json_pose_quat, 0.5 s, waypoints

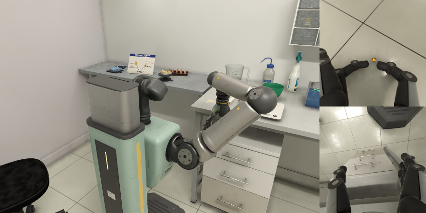R 384 -232 740, 0 -1 -100, 0 100 -1, 126, tips 0 -75 145, 23 74 147, 0 74 147, -23 74 147. L 324 577 19, 44 47 -76, 60 -78 -13, 16, tips 0 18 129, 23 -103 129, 0 -16 131, -23 -103 129. Base. Camera -635 -600 1350, 73 54 -41, 59 -81 -1
{"right": {"position": [0.384, -0.232, 0.740], "rotation": [0.002, 0.000, 1.000, -0.004], "gripper": 0.126, "thumb": [0.000, -0.075, 0.145], "index": [0.023, 0.074, 0.147], "middle": [0.000, 0.074, 0.147], "ring": [-0.023, 0.074, 0.147]}, "left": {"position": [0.324, 0.577, 0.019], "rotation": [0.169, -0.896, -0.281, -0.299], "gripper": 0.016, "thumb": [0.000, 0.018, 0.129], "index": [0.023, -0.103, 0.129], "middle": [0.000, -0.016, 0.131], "ring": [-0.023, -0.103, 0.129]}, "base": [0.000, 0.000, 0.000]}

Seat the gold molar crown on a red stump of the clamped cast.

{"left": {"position": [0.332, 0.582, 0.009], "rotation": [0.166, -0.899, -0.271, -0.302], "index": [0.023, -0.102, 0.129]}}
